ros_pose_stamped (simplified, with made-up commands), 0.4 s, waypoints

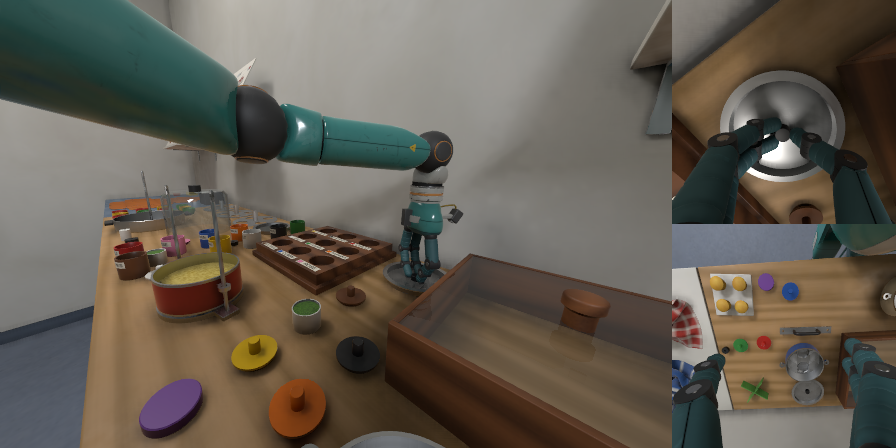R 289 -300 283, -1 0 -100, 0 100 0, 126, tips 0 -75 146, 12 74 147, -12 74 147. L 584 252 19, -1 1 -100, -56 -83 0, 10, tips 0 15 145, 12 -11 146, -12 -13 146. Base. Head 46 14. Camera 173 67 228, 68 70 -25, 72 -70 0
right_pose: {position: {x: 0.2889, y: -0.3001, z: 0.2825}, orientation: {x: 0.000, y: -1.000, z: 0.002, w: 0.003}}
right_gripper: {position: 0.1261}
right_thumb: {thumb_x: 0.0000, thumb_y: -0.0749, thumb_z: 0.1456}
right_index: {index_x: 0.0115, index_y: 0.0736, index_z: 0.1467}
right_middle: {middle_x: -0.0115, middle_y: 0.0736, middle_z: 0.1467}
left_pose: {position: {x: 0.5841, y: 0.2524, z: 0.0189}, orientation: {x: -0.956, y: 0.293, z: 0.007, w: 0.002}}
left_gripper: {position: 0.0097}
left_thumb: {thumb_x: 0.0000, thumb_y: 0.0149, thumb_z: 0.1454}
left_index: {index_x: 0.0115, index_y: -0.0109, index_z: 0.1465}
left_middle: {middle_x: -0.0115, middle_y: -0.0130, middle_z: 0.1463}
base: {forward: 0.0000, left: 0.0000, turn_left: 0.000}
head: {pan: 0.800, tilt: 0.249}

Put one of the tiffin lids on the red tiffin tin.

left_pose: {position: {x: 0.5843, y: 0.2524, z: 0.0258}, orientation: {x: -0.956, y: 0.293, z: 0.007, w: 0.002}}
left_gripper: {position: 0.0000}
left_thumb: {thumb_x: 0.0000, thumb_y: 0.0073, thumb_z: 0.1434}
left_index: {index_x: 0.0115, index_y: -0.0073, index_z: 0.1445}
left_middle: {middle_x: -0.0115, middle_y: -0.0070, middle_z: 0.1444}
head: {pan: 0.798, tilt: 0.249}
